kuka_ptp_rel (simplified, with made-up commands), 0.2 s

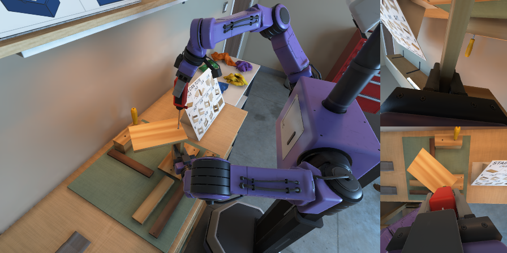R joints 138 8 64 79 -27 -94 89, 531 8 473, 29 -1 -96, -3 -100 0, 46. L joints 98 17 23 102 -87 81 -37, 517 20 167, 60 -80 0, 80 60 0, 20. Torso joints 843. Base. Camera 364 580 874, 14 -70 -70, -96 -28 9

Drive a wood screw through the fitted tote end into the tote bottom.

R: PTP_REL {A1 -0.28, A2 -0.09, A3 -0.39, A4 0.43, A5 -0.57, A6 0.96, A7 -0.13}
R: GRIP(36.1)
L: PTP_REL {A1 -0.03, A2 -0.13, A3 0.01, A4 -0.31, A5 0.06, A6 -0.11, A7 0.28}
L: GRIP(1.3)
